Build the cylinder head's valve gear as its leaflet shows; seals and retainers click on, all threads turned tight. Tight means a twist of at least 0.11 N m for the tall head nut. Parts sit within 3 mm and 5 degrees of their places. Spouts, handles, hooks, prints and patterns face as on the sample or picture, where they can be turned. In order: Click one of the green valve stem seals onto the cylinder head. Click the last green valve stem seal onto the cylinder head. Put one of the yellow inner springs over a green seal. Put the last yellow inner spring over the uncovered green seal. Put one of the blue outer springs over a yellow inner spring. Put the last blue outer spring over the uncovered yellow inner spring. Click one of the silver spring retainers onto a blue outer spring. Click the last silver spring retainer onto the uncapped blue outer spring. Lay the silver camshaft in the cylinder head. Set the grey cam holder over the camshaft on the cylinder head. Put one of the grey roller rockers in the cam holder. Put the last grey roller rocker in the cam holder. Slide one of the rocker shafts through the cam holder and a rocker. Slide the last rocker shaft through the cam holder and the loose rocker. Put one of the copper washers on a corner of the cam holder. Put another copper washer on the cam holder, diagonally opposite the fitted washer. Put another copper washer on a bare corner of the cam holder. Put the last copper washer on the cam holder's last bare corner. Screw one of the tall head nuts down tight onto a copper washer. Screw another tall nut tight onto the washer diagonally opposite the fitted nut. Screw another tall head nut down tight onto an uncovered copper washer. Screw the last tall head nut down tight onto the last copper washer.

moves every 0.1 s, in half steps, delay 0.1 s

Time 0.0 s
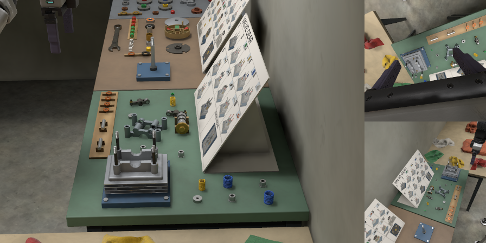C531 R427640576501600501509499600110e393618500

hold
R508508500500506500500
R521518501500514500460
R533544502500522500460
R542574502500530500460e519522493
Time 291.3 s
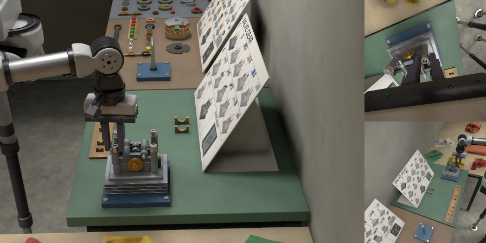C531 R458690537501600500400501499020e369642524

R500500500500388500500e506524492
R500500500500388500500e504504499
R500500500498388500500
R500500500500388498500e498502500
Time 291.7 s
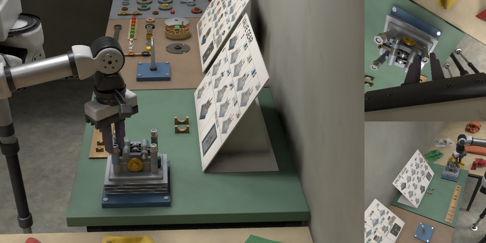C531 R458690537500600500431500427020e370647522

R502500500500388500500
R500498500500388500500e500492502
R500500502500388500500e500492502
R500500500500388500500e498498500
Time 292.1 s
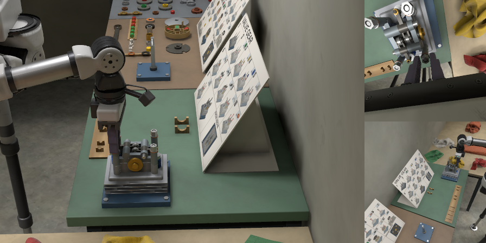C531 R459690537500600500505500400020e371648522

R500500500500388500500e498498500
R500500500500388500500
R500500500500388500500e496496501
R500502500502388500500e498500500
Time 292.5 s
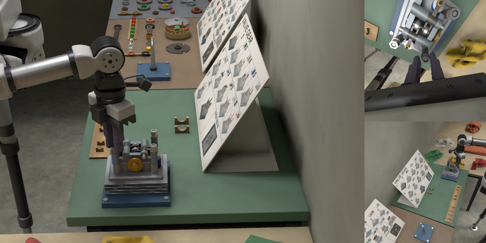C531 R458690537501600500575499434020e371648522

R500500500500390500500e502502500
R500500500500388500500e500500500
R500500500500388500500
R500500500500388500500e499492502
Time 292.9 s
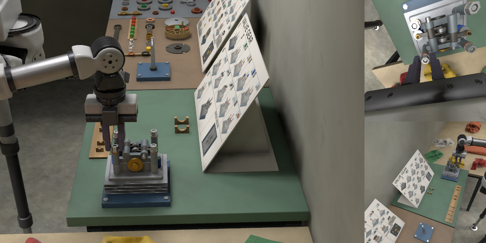C531 R458690537501600500600499509020e370647522

R502500500500388500500e500498500
R500500500500388500500e499492502
R500500500500388500500e498500500
R500500500500388500500
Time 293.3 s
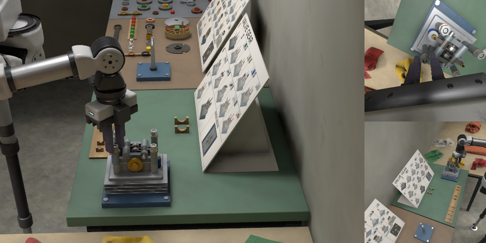C531 R459690537501600500563499578020e370647522

R500500500500396500500
R500500500500432500500
hold
hold
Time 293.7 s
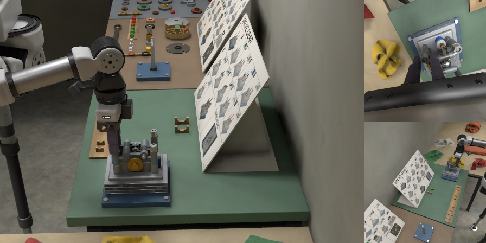C531 R459690537501600500508500600020e371652521

R500500500500500500480
hold
hold
hold
hold
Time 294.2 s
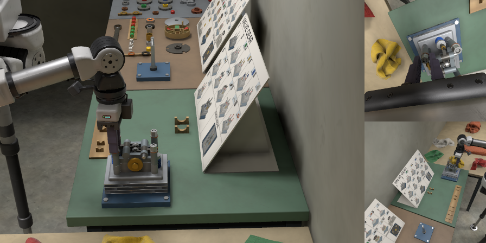C531 R458690537501600500507500600014e371652521

hold
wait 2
R500500500500544500500e495478505
R500500500500588500500
R500500500500610500500
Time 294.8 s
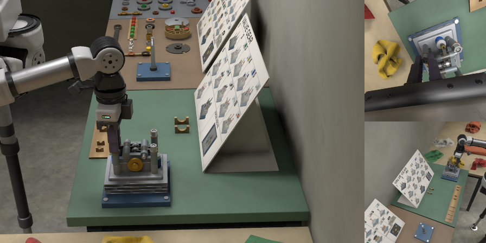C531 R459690537501600500518500598013e371650521

R500500500500610500500
R500500500500610500500e491456515
R498500500500610500500
R498500500500610500500
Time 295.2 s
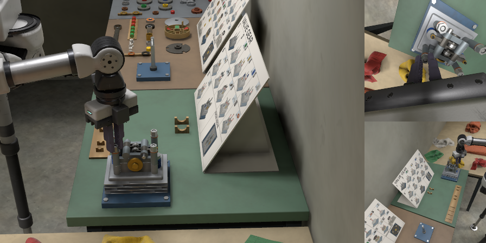C531 R459690537501600500582499557013e369642524

R498500500500610500500e498486507
R498500500500608500500
R498500500500608500500e500496502
R498500500500610500500e500500500
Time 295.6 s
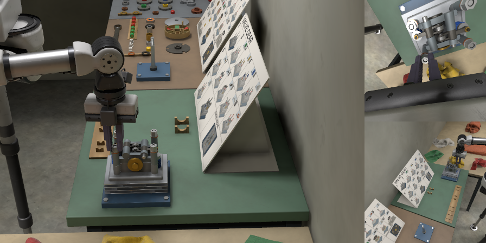C531 R459690537501600500598499481013e369637526

R498500500502610500500e503508497
R498500500502610500500e500502500
R498500500500610500500e501506498
R498500500500610502500e501504498
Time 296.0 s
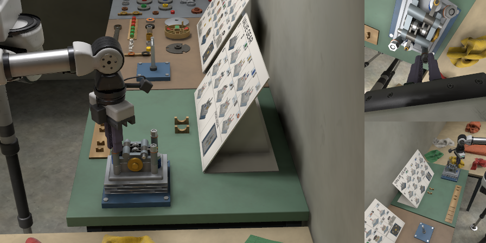C531 R459690537501600500556499417013e368637526

R498500500500610502500e500494502
R498500500500610500500e502498501
R498500500500610500500e500498502
R498500500500608500500e501506498
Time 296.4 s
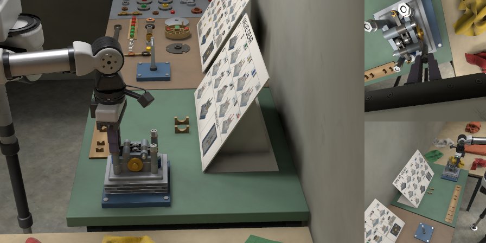C531 R459690537501600500490500400013e368636526

R498500500500608502500e498502499
R498500500500610502500e499508496
R498500500500610500500
R498498500500610500500e500502500
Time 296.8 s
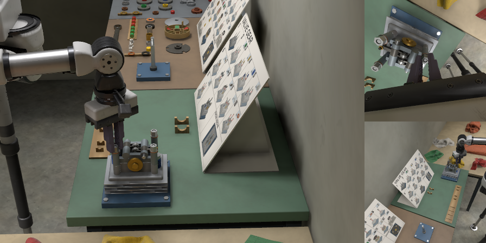C531 R459690537501600500417501445013e369637526

R498498500500610502500e500498500
R498498500502610501500e501510496
R498498500500606500500e500498500
R498498500500588500500
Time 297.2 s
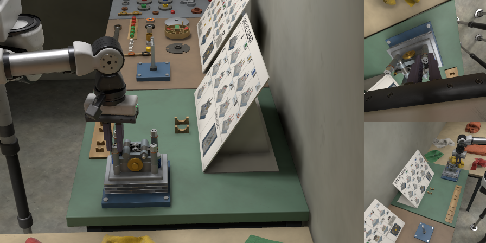C531 R459690537501600500402501520013e369637526

R498498500500570500500e500496502
R498498500500560500500e501512496
R498498500500556500500
R498498500500536500500
